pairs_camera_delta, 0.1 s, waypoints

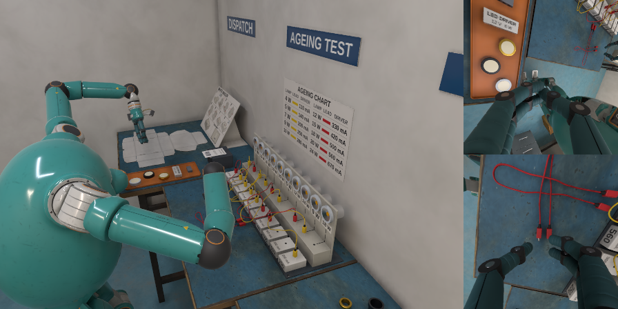R -36 269 1118, 9 90 43, 76 -34 56, 25, tips 0 -21 146, 12 20 146, -12 20 147. L -405 -67 1480, 27 96 -2, 39 -13 -91, 0, tips 0 5 144, 12 -3 146, -12 -3 146. Base. Camera 824, -3 -89 -45

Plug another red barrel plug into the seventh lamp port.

R: position x=-2 y=+7 z=+5 rotation rx=-0.4 ry=-1.3 rz=+0.5 grip=+1 thumb thumb_x=+0 thumb_y=-1 thumb_z=+0 index index_x=+0 index_y=+0 index_z=+0 middle middle_x=+0 middle_y=+1 middle_z=+0 | L: position x=+0 y=+1 z=+0 rotation rx=+0.3 ry=+0.3 rz=-0.3 grip=+1 thumb thumb_x=+0 thumb_y=-1 thumb_z=+0 index index_x=+0 index_y=+0 index_z=+0 middle middle_x=+0 middle_y=+0 middle_z=-1 | base forward=+0 left=+0 turn_left=+0.0
